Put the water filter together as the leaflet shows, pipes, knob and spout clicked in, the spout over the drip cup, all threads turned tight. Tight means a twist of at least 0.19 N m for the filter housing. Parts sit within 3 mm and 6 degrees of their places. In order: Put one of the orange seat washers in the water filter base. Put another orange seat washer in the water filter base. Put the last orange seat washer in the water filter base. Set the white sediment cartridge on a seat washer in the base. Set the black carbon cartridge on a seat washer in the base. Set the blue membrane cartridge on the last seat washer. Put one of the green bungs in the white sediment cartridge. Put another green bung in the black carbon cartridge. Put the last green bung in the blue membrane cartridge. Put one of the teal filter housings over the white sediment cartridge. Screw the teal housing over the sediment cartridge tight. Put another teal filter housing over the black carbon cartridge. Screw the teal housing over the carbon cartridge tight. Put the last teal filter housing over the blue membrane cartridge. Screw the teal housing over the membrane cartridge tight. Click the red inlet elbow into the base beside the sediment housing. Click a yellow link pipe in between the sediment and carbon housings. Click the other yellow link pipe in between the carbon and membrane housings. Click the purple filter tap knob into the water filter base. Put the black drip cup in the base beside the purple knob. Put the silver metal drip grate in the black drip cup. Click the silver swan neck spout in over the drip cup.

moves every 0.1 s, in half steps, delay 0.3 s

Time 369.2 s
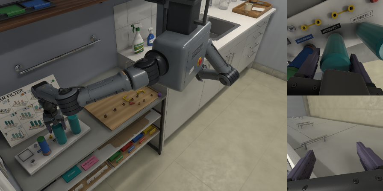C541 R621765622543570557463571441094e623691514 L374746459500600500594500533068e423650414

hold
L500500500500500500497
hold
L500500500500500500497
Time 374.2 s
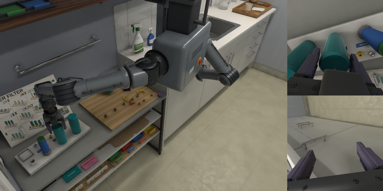C541 R621765622543570557463571441094e622691514 L374747460500600500413500451068e421641417

L502500500500398500500e500508498
L500500500500398500500
L498500500500400500500
L500500498500398500500
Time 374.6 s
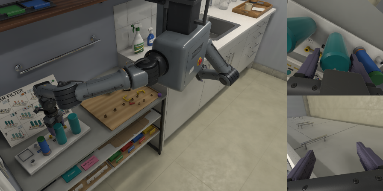C541 R621765622543570557463571441094e622691514 L374747460500600500471500404068e422644416

L502500500500398500500
L500500500500398500500
L500500500500400500500e500504500
L500500500500400500500
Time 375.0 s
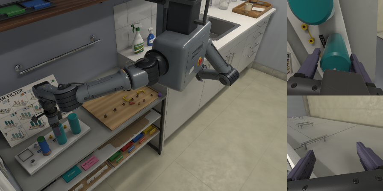C541 R621765622543570557463571441094e622691514 L374747460500600500547500412068e423646415

L500500502500398500500
L500502500500398500500
L500500500500406500500
L500500500500442498500
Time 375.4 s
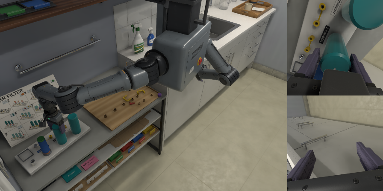C541 R621765622543570557463571441094e622691514 L374746460500600500595500469068e423648414

L500500500500480500500
hold
L500500500500500500497
hold
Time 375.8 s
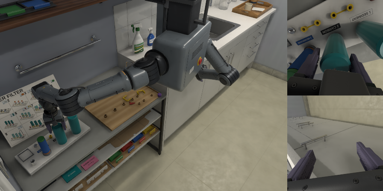C541 R621765622543570557463571441094e622691514 L374747460500600500595500532068e424650414

hold
hold
hold
L500500500500500500497
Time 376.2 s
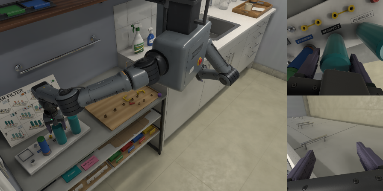C541 R621765622543570557463571441094e622691514 L374747460500600500594500533068e424650414

hold
L500500500500500500497
hold
L500500498500500500497
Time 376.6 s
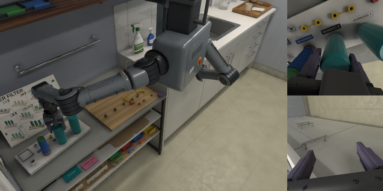C541 R621765622543570557463571441094e622691514 L374747460500600500594500533062e424650414

hold
L500500498500500500497
L500500500500504500500
L500502500500516500500
L500504500500534500500
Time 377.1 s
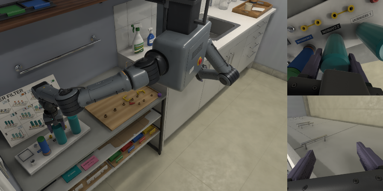C541 R621765622543570557463571441094e622691514 L374747460500600500594500533059e424650414

L500504498500566500500
L500504498500594500500e494486504
L498504498500606500500
L498504500500610500500
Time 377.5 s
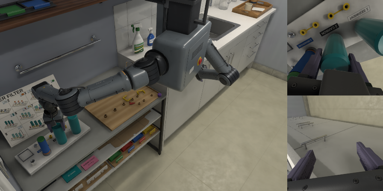C541 R621765622543570557463571441094e622691514 L374747460500600500599500514059e424650414

L498502500500610500500
L498502500500610500497
L498502500500610500500
L498502502500610500500e497486506
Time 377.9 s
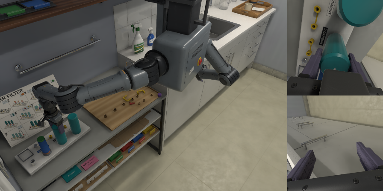C541 R621765622543570557463571440094e623691514 L374747459500600500580500440058e423647415

L498502502502610500500
L498502502502608500500
L496500502500608500500
L496500502500610502500e497480506
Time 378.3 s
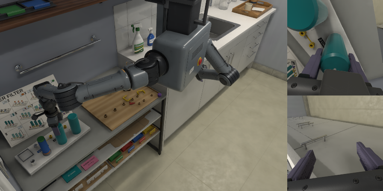C541 R621765622543570557463571440094e623691514 L374747459500600500510500400058e422645415

L496500502502610502500
L498500502502610500500
L498500502500608500500
L498500502500608500500
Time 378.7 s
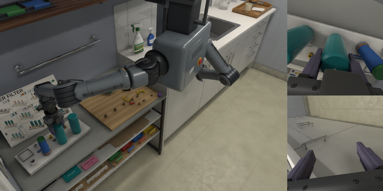C541 R621765622543570557463571441094e623691514 L374747459500600500434500425058e422642416

L498500502500608500500
L498500502500608500500
L498500502500608500500e497480512
L498498502500602500500
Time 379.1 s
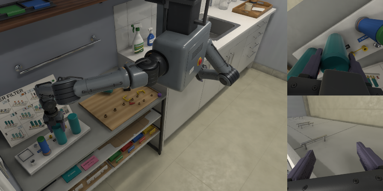C541 R621765622543570557463571441094e623691514 L374747459500600500400500497058e421639417

L498498502500564500500
hold
hold
L498498502500500500500
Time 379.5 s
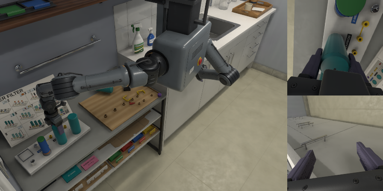C541 R621765622543570557463571441094e622691514 L374747459500600500426500567058e420636419

hold
L498498502500500500510
hold
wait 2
L500502498500492498500
